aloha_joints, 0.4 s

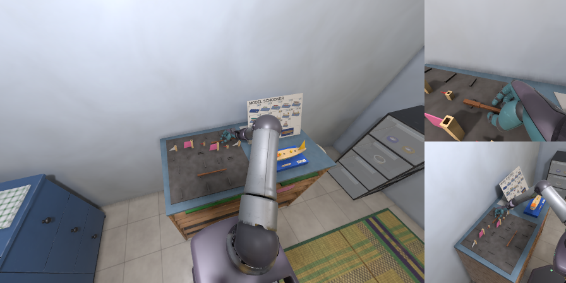R joints 30 73 5 65 75 41 -75, 707 -138 26, 7 57 -82, 100 -6 5, 8, tips 15 31 124, 16 63 125, 6 44 74, -10 40 66, -22 39 59. Torso joints 725. Base. Head -16 47. Camera 37 130 811, 64 -19 -74, -27 -96 0
[0.526, 1.267, 0.084, 1.137, 1.317, 0.723, -1.315, 0.08, 0.015, 0.031, 0.124, 0.016, 0.063, 0.125, 0.006, 0.044, 0.074, -0.010, 0.040, 0.066, -0.022, 0.039, 0.059, 0.725, 0.000, 0.000, 0.000, -0.278, 0.826]

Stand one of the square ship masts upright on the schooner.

[0.526, 1.268, 0.085, 1.137, 1.318, 0.722, -1.317, 0.02, 0.015, 0.035, 0.124, 0.016, 0.059, 0.125, 0.006, 0.044, 0.074, -0.010, 0.040, 0.065, -0.021, 0.039, 0.058, 0.725, 0.000, 0.000, 0.000, -0.278, 0.827]
